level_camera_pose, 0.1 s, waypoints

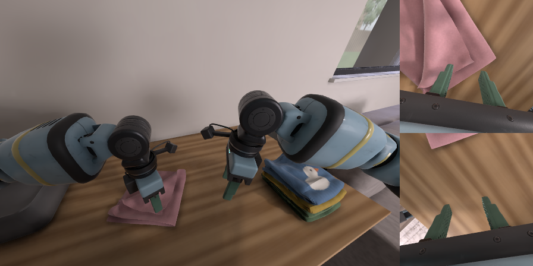R 73 296 239, -17 99 2, 14 1 99, 55. L -128 348 230, 3 100 2, 58 0 -81, 46. Base. Head 0 30. Camera 1181, 0 50 87, 100 0 0
R518574310483599502514501599055 L468587308503600502558500419046 B500500500 E500500

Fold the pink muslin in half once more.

R519574310484599501514501599055 L469587307504600502558499419046 E501498
